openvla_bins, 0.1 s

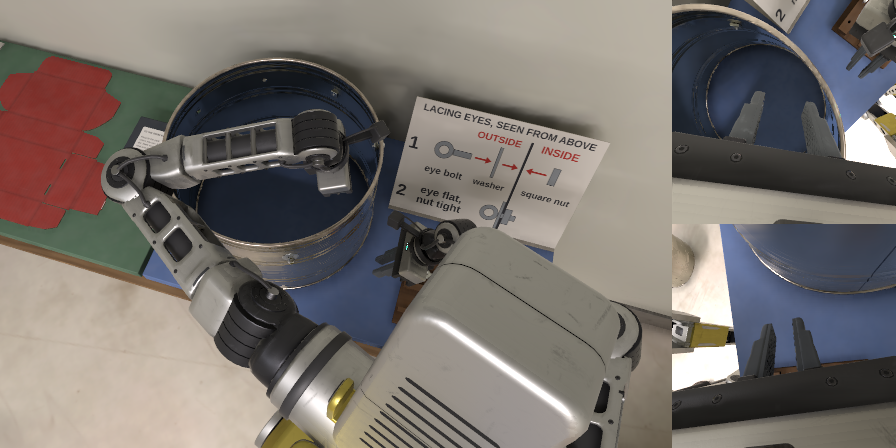R 93 87 1058, -57 31 76, 24 -82 52, 20. L 13 -90 913, 19 16 97, 11 98 -18, 42. Base. Camera 1117, 1 -41 -91

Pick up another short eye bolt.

149 123 130 128 148 118 47 146 135 125 135 133 143 98 128 128 128
